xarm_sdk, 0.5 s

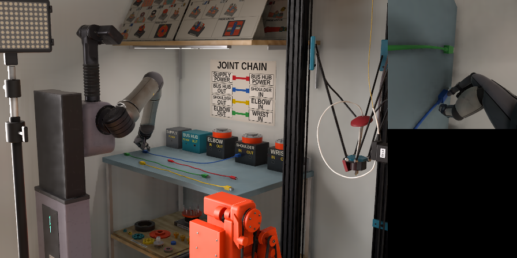R 467 204 882, 63 18 -76, -25 97 2, 14, tips 12 18 104, 12 52 107, 6 36 62, -8 34 55. Base. Camera -1001 -1725 1401, 67 72 -17, 73 -68 0
arm.set_servo_cartesian([467.0, 204.4, 881.5, 178.8, 40.9, -166.4])
arm.set_gripper_position(149)
arm.move_thumb(12.1, 17.6, 104.2)
arm.move_index(12.5, 52.3, 107.4)
arm.move_middle(5.6, 36.4, 62.1)
arm.move_ring(-8.4, 33.7, 55.1)
base.move(0.0, 0.0, 0.0)

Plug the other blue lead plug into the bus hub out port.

arm.set_servo_cartesian([468.3, 201.3, 872.7, 180.1, 40.0, -165.7])
arm.set_gripper_position(0)
arm.move_thumb(13.7, 33.1, 101.1)
arm.move_index(16.1, 29.5, 99.7)
arm.move_middle(5.6, 36.4, 57.4)
arm.move_ring(-8.4, 33.7, 52.1)
base.move(0.1, 0.0, 0.0)
